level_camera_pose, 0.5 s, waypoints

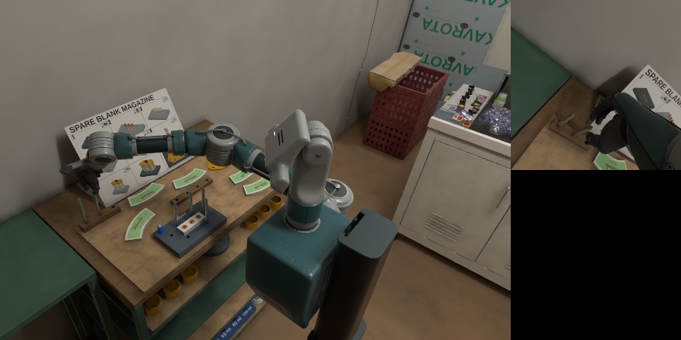R -466 785 888, 0 100 1, -77 0 64, 21, tips 15 29 125, 24 65 125, 6 65 125, -10 40 66, -21 39 60. Base. Camera 936, 3 61 79, 100 -5 0
R383696472500600501423500564021t500500500i500500500m500500500r500500500l500500500 B500500500

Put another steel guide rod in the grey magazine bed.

R383704473500600501423500564007t500509500i500492500m500493500r500500499l500500499
